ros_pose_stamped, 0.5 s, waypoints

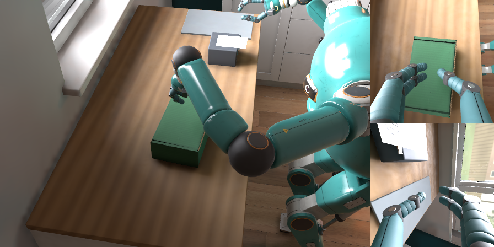R 394 -465 131, 93 0 -38, 38 -1 93, 26, tips 0 -22 146, 12 21 147, -12 21 147. L 520 106 155, 6 -42 -90, -100 3 -8, 20, tips 0 19 145, 12 -18 146, -12 -18 147. Base. Camera 367 995 951, 13 -70 -71, -99 -17 -1
right_pose: {position: {x: 0.3944, y: -0.4654, z: 0.1314}, orientation: {x: 0.589, y: 0.585, z: 0.398, w: 0.391}}
right_gripper: {position: 0.0260}
right_thumb: {thumb_x: 0.0000, thumb_y: -0.0221, thumb_z: 0.1459}
right_index: {index_x: 0.0115, index_y: 0.0210, index_z: 0.1468}
right_middle: {middle_x: -0.0115, middle_y: 0.0209, middle_z: 0.1466}
left_pose: {position: {x: 0.5199, y: 0.1058, z: 0.1552}, orientation: {x: 0.671, y: -0.708, z: 0.179, w: 0.128}}
left_gripper: {position: 0.0200}
left_thumb: {thumb_x: 0.0000, thumb_y: 0.0191, thumb_z: 0.1454}
left_index: {index_x: 0.0115, index_y: -0.0178, index_z: 0.1462}
left_middle: {middle_x: -0.0115, middle_y: -0.0183, middle_z: 0.1466}
base: {forward: 0.0000, left: 0.0000, turn_left: 0.000}

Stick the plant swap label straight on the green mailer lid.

right_pose: {position: {x: 0.3935, y: -0.4638, z: 0.1329}, orientation: {x: 0.588, y: 0.585, z: 0.397, w: 0.392}}
right_gripper: {position: 0.0258}
right_thumb: {thumb_x: 0.0000, thumb_y: -0.0224, thumb_z: 0.1460}
right_index: {index_x: 0.0115, index_y: 0.0210, index_z: 0.1467}
right_middle: {middle_x: -0.0115, middle_y: 0.0207, middle_z: 0.1466}
left_pose: {position: {x: 0.5189, y: 0.1072, z: 0.1558}, orientation: {x: 0.671, y: -0.708, z: 0.180, w: 0.128}}
left_gripper: {position: 0.0204}
left_thumb: {thumb_x: 0.0000, thumb_y: 0.0196, thumb_z: 0.1453}
left_index: {index_x: 0.0115, index_y: -0.0181, index_z: 0.1463}
left_middle: {middle_x: -0.0115, middle_y: -0.0182, middle_z: 0.1462}
base: {forward: -0.0407, left: 0.0596, turn_left: -0.003}
